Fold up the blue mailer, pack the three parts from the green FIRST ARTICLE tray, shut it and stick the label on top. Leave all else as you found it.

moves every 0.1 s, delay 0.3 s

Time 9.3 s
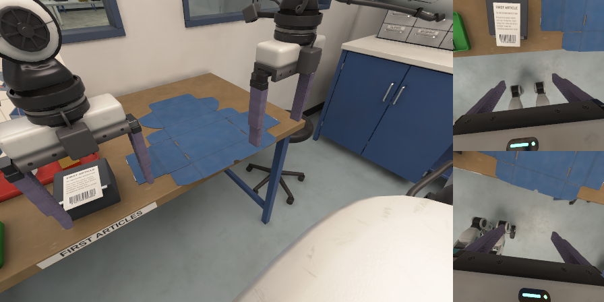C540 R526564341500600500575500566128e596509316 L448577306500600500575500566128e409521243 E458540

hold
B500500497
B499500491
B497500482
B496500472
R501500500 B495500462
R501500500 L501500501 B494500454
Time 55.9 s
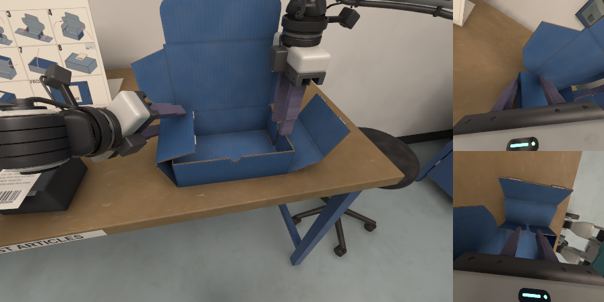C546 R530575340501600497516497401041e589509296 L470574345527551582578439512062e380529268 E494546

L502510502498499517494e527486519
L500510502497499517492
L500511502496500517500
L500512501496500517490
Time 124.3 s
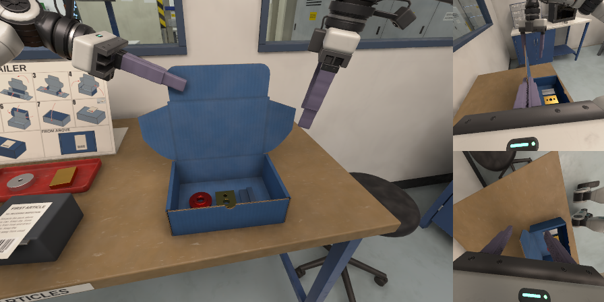C534 R544550357487599509465504406088e578502283 L478532357590542512513501401002e391535286 E502534

L502503484536499505500
L502505485537500505500e471512469
L501506487537500505500
L501508488537500505500
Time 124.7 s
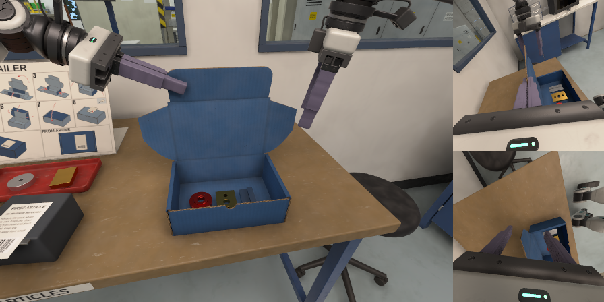C534 R544550358487599509465504406088e578502283 L479533351587538530512543410002e382539278 E502534

L501509489537500505500
L501510491536501505500
L501510494536501505500
R500500500 L501510497535501505500e493516484
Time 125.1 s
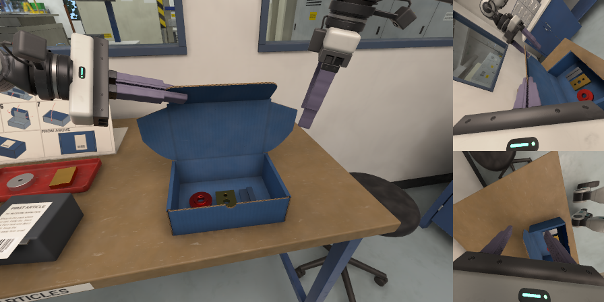C534 R544550358487599509465504406088e578502283 L480536345585522548508585448002e372545265 E502534

L500509499532501505500
L501508500528501504500
L500506501521500503510
L500502502507500501509
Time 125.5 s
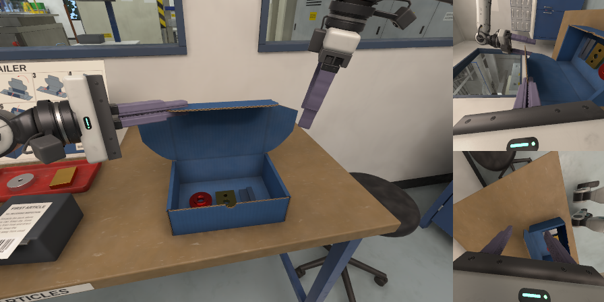C534 R544550357487599509465504406088e578502283 L480540344584504554501600491002e369552258 E502534

L499498504495500499520
L499497503491500499500
L500497503486500498521
L499495505478500497500e500475508
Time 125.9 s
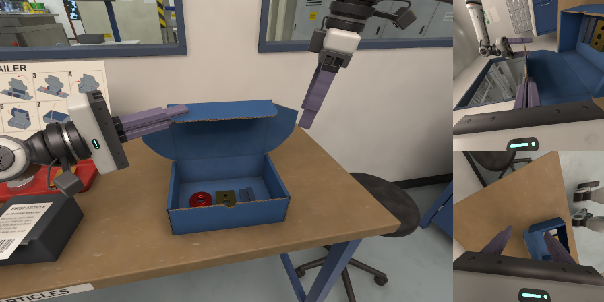C534 R544550357487599509465504406088e578502283 L480541345584498554500600505012e370558257 E502534

L496492505472500496531
L488488502469500496500
L481488499469499497508
L475489498470496499500
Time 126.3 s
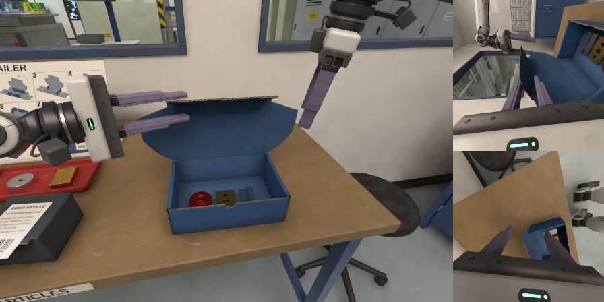C534 R544550357487599509465504406088e578501283 L479538346584511553504596474043e370549260 E502534

L474493498471492501507
L478500500473488505500
L483507503475485509506
L486510504476483511500e512475517
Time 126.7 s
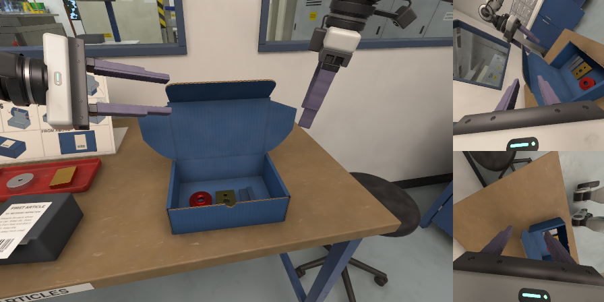C534 R544550357487599509465504406088e578501283 L469533346582533548509574433058e370541261 E502534

L486512503476482512506e515473519
L486512501477482513500
L487512501477482513506
L488511501477482513500
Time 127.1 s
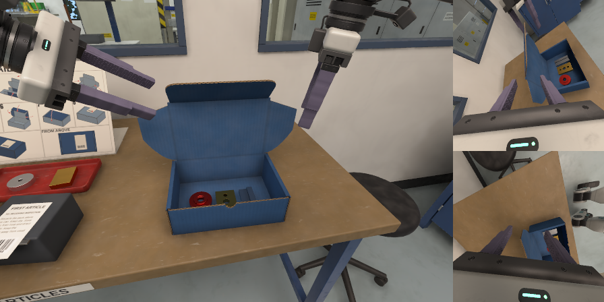C534 R544551357487599509465504406088e578502283 L461538347559566547521544412070e374532267 E502534

L488511500477483513506
L487511499477483513500
L487510498477483513506
L488509497478483513500e538479519
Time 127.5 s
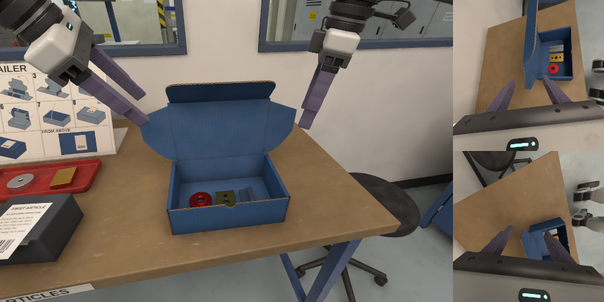C534 R544551357487599509465504406088e578502283 L455543347533589531539517410082e386521278 E502534

L490507497482485511500
L495503499490492506500
hold
hold
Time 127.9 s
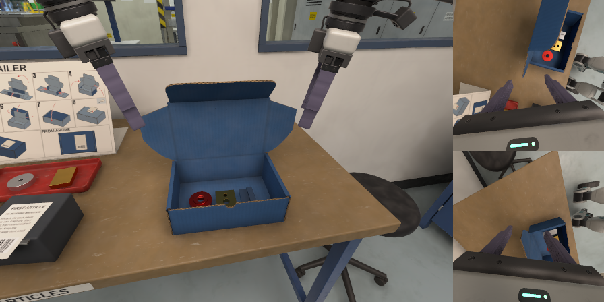C534 R544550357487599509465504406088e578501283 L451546346513599510557500418088e401512286 E502534

L500501500
R497503500 L503505500501500500500
R488509499 L511515500503500500500
R482513498 L516522500503500501500
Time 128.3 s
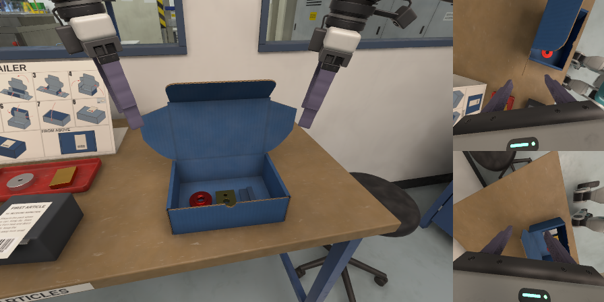C534 R544550357487599509465504406088e578501283 L450546346512599507558499419088e403512287 E502534

R482512499 L514520500503500501500
R488508499500500500460 L511514499502500500460
R494504499500500501460 L505506499501500499460
R499501500500500501460 L501502500500500500460
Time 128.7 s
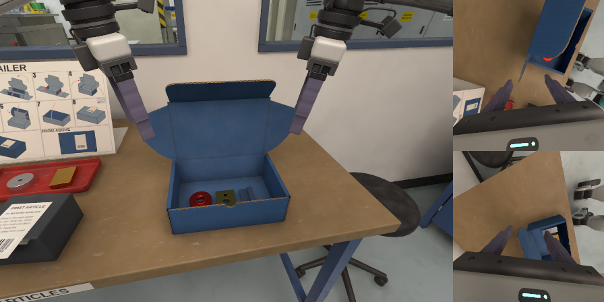C534 R537555357487599509465504406088e577502284 L456555346510599511558503419088e402515288 E502534

L500500500500500500500
R500500500500500500460
R499500499500500500460 L500500500500500500460
R499500499500500500460 L501500500500500500460
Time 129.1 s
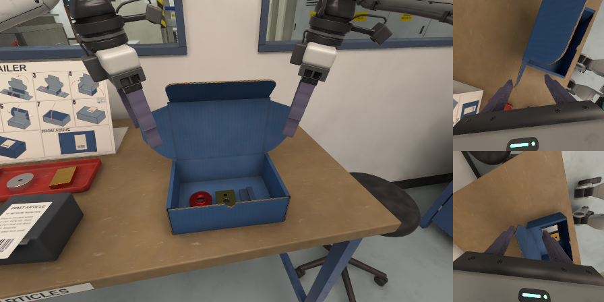C534 R536556357486599509465504406056e577503284 L457556346511599512559503419073e401516288 E502534

R500500500500500500460 L502500500500501500467
R501500500500500500460
R500500500500499500466
L499500500500499500500
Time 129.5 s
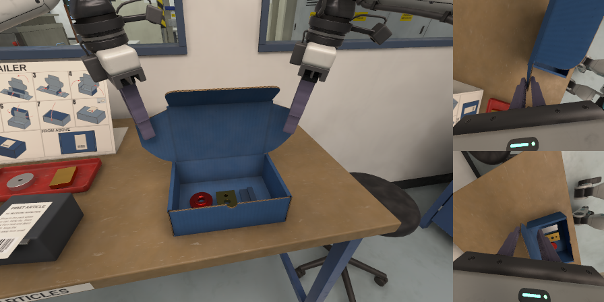C534 R536556357486599509465504406023e577502284 L458555346511599512558504418002e401516288 E502534

hold
R500499498500506500500 L500501498500494500500
R498500493500518500500e506488491 L504501494501483500500
R495500490500528501500e507483487 L508501491501473499500
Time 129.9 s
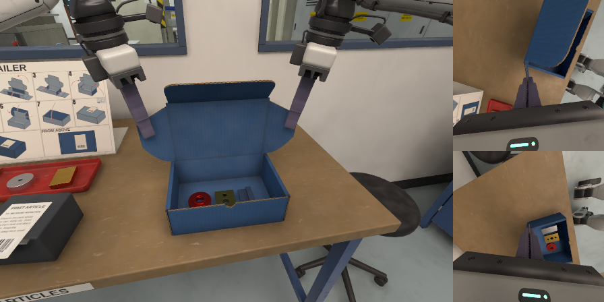C534 R536556356486599509466503406002e577503284 L458555346511599512559503419002e401516288 E502534

R493500489500531501500 L510501491500470499500
R492500489499531501500 L512501492500470499500e506491499
R491500490499531501500 L513501493500469499500e509489500
R490500492499531501500 L514501494500469499500
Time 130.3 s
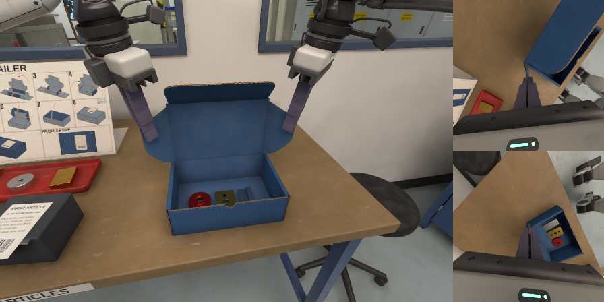C534 R534556353488598514436503423002e580497279 L461556343507598516582503443002e401515287 E502534

R489500493499531501500 L514501496500470498500
R488500494500531501500e489494499 L514501498501470498500
R487500496500531501500 L514501500501470499500
R490501496503526502500 L513503499504475499500
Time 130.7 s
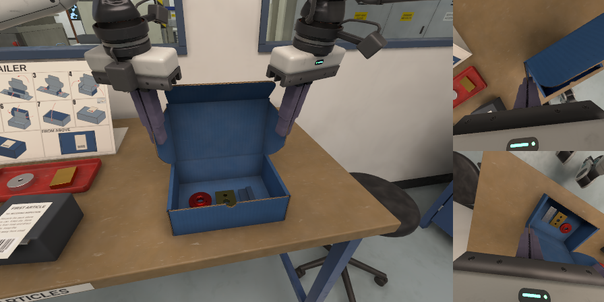C534 R529556349493598518408501460002e577491276 L466556340501598519599501487002e406511288 E502534

R497506491511513503500e514488484 L507507493512488500500
R502511487517502503500e532489477 L503512487518499502500
R504513486519500502500e533493477 L502514485520501503500
R503514487519500502500e528498482 L502515487520500503500
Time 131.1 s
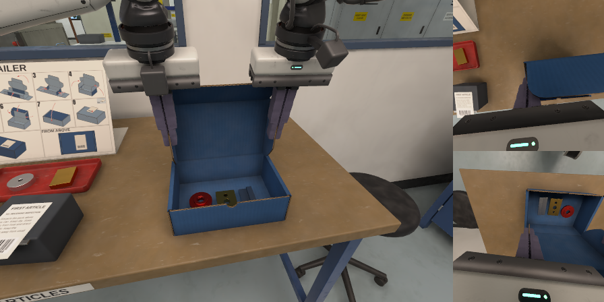C534 R525558346497596528400499494002e577488272 L471557339495596527598499521002e409508288 E502534

R503514487518500502500e524503489 L501516488519500502500
R502515488517501502500e519508497 L500517489519500502500
R502517490517501502500e517515506 L500518490519499503500
R502518492516500502500e514520512 L501518492518499502500
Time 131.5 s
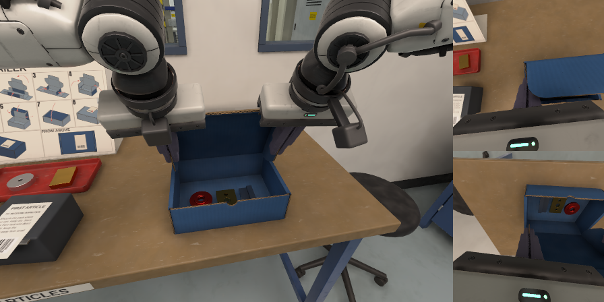C534 R526565340493579561400497492002e591486263 L472565333491580559598497519002e403508285 E502534

R501515495514500502500e506517514 L500516494515499502500
R500511497509501501513e500511511 L500513496511499501500
R499505498503500500500e498504505 L500507498505499500500
R500501499499500500500e499499500
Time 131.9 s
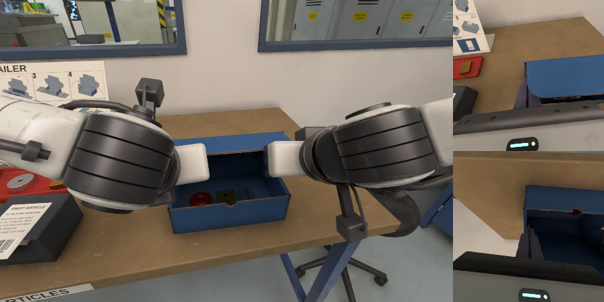C534 R526571337490561579401495491002e596494267 L472571330488562577598496518002e409508288 E502534

hold
R501500496496500499500
R503499486490499497500
R504496476486498496500
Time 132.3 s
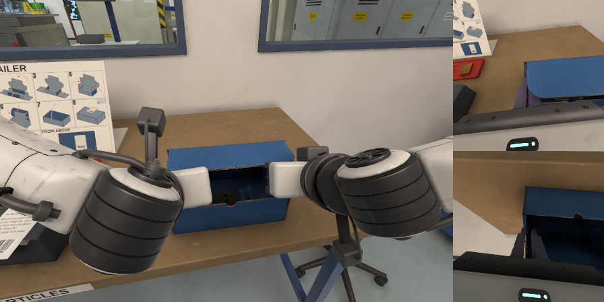C534 R526572336490558581401495491015e596495269 L473572329488558581598495518002e411509289 E502534

R504495473484497496500e506485477
R505495474484497496500e506488479
R505495474484498496500e506493484
R511494477485498498500e517506488
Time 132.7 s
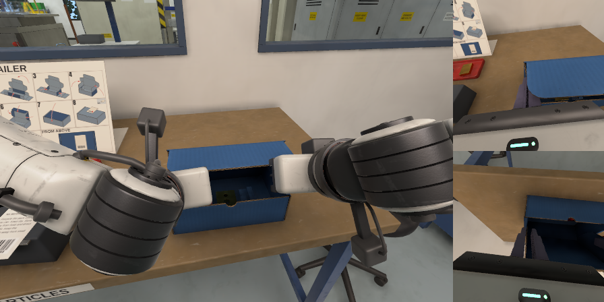C534 R528571328491572569401498489015e598490261 L473572329488558581598495518002e411509289 E502534

R529492489487498501500e539526487
R539491505489498503497
R529491523489498504500
R513490537489498503500
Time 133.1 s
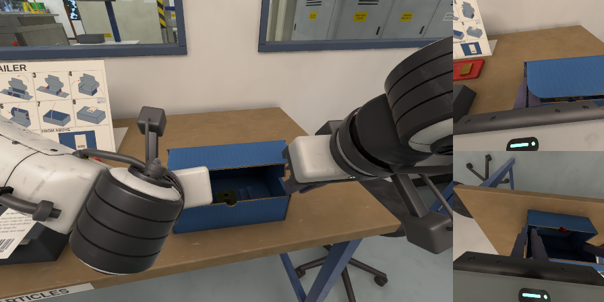C534 R537567319490586550401496486015e608493254 L473572329488558581598495518002e411508289 E502534

R501491545490499503500
R494491547491499503497
R490491548491499503500
R483492544491499504500 L499502500
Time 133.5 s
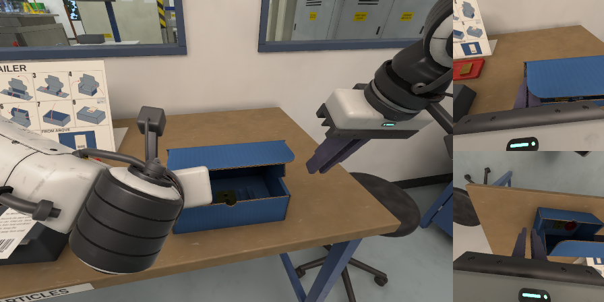C534 R542563335483593534402488484008e610500260 L473572329488558581598495518002e411508289 E502534

R470495533491498505500
R458499520490498505500
R451502507490499504500e455505525
R448504498491499504492e458505519
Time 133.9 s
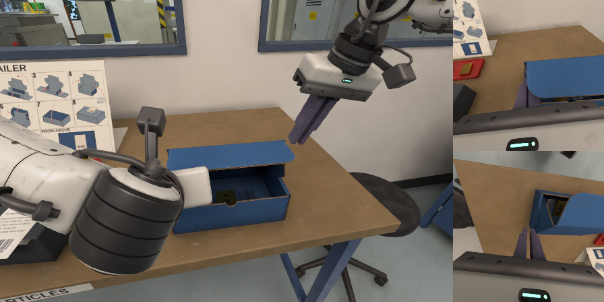C534 R534560351477595520403480484008e594503277 L473572329488558581598495518002e411508289 E502534

R448504495491499504500e459509516
R450505494491499504500e459512514
R455504495493499504500
R467503496495499503500
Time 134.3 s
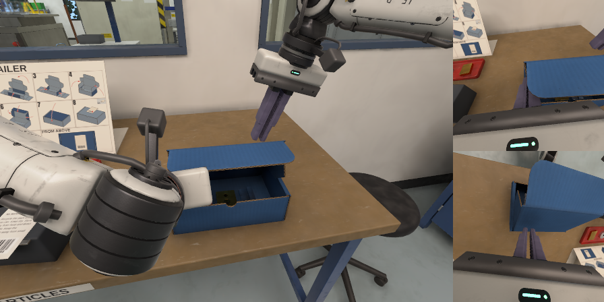C534 R511562351470595504405471486008e573507287 L473572329488558581598495518002e411509289 E502534

R484501498497500502500
hold
R500500501
hold
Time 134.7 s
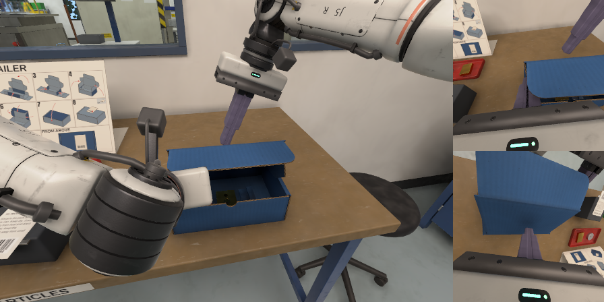C534 R497563349466594495407466488000e561511291 L473572329488558581598495518002e412509289 E502534

hold
hold
R502505497500499500500
R503510494 L499502500499500499513
R503507495
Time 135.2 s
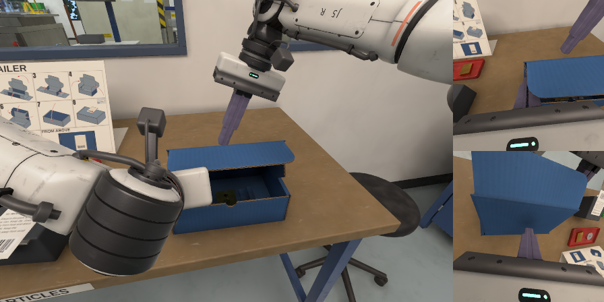C534 R497563349466594495407465487000e561511291 L473572329488558581598495518002e411509289 E502534

R501502498
L499501500
hold
hold
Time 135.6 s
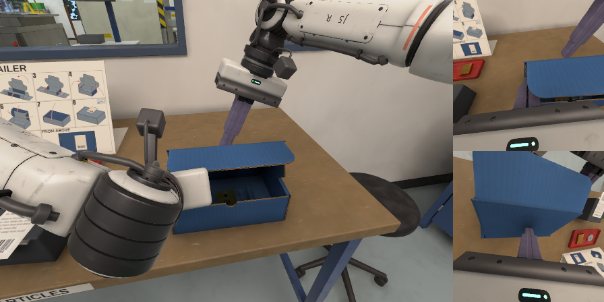C534 R498565348466594495407465487000e565511290 L473572329488558581598495518003e411509289 E502534

L500499499498500500500
L501498489493501500500e496493494
L503496479487502500500
L504495475484502499500
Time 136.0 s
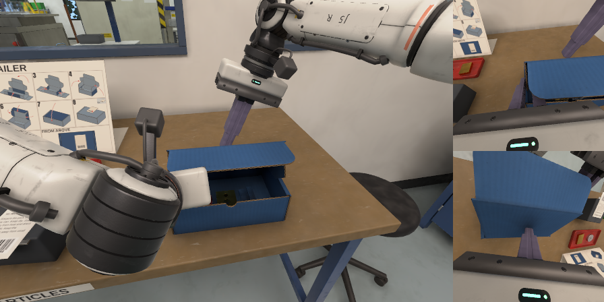C534 R498565348466594495407465487000e565511290 L472572328488561579598495518015e411509289 E502534

L504495474484502499500
L504496474484502500500
L502493474485502499500
L489483477491501498500
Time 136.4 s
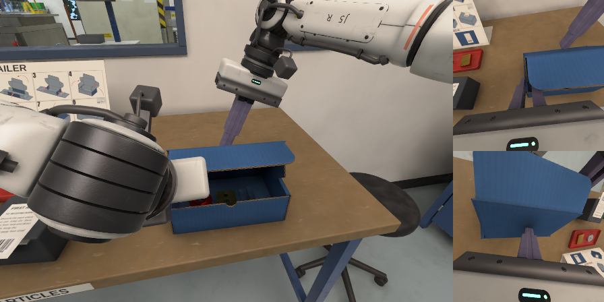C534 R498565348466594495407465487000e565511290 L474570317491577563599499516015e407506285 E502534

L476473483497500497496
L480463492499500496500e472493474
L493457500500500496494
L510458507500500497500
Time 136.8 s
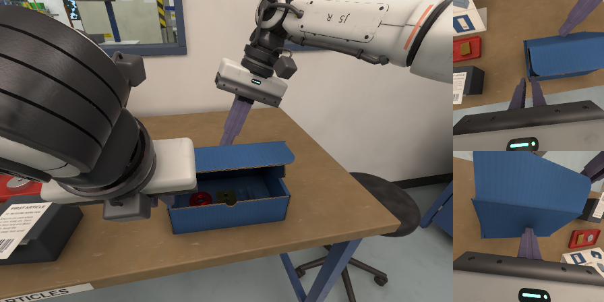C534 R498565348466594495407465487000e565511290 L469563308495584554599497514015e398504279 E502534

L524465511500500496500
L537481512501500496500
L545496511501500496492
L548505511501500496500
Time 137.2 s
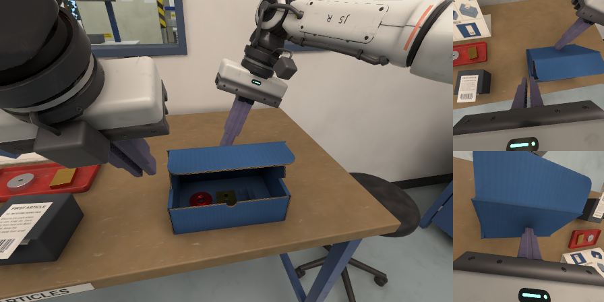C534 R498565348466594495407465487000e565511290 L475544311501584554599490514008e398499275 E502534

L547507510501500496500e538494513
L542507508501500496500e534495510
L535508507501500497500e527498508
R501501498 L520519503
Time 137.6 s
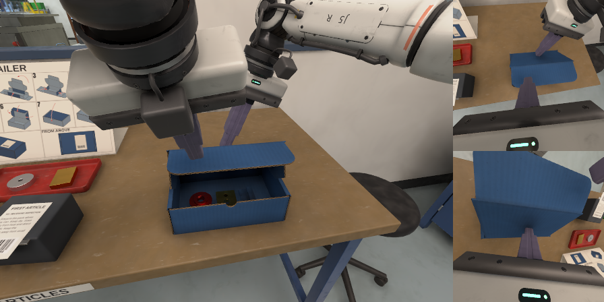C534 R498565348466594495407465487000e565511290 L495546315505584554598485514000e415496282 E502534

R501502497 L507530499
L500531500
R500501498 L499527505
R500500497 L498522509500500499500
